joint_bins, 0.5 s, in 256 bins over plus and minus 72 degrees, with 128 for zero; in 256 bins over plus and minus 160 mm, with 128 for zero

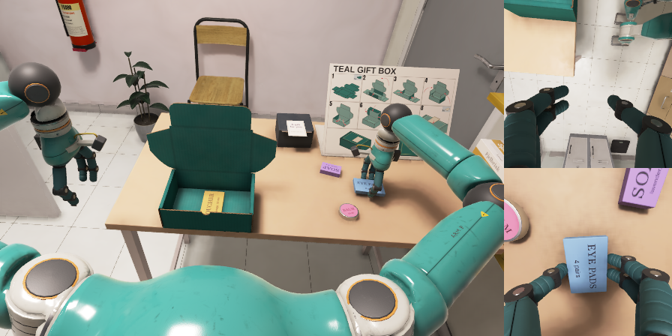R joints 111 83 -73 81 97 -90 29, 588 -391 27, 2 -1 -100, 100 -7 2, 52, tips 0 -36 145, 12 33 146, -12 33 147. L joints 114 107 -45 125 -56 109 -122, 355 321 182, -1 0 -100, -100 -4 1, 54, tips 0 36 146, 12 -35 147, -12 -35 147. Torso joints 309. Base. Camera -104 -53 667, 75 2 -66, 5 -100 4

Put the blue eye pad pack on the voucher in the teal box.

135 134 136 155 131 124 135 75 128 128 128 128 128 128 128 128 128 128 128 128 128 128 128 128 109 128 128 128 128 128 128 128 128 128 128 128 128 128
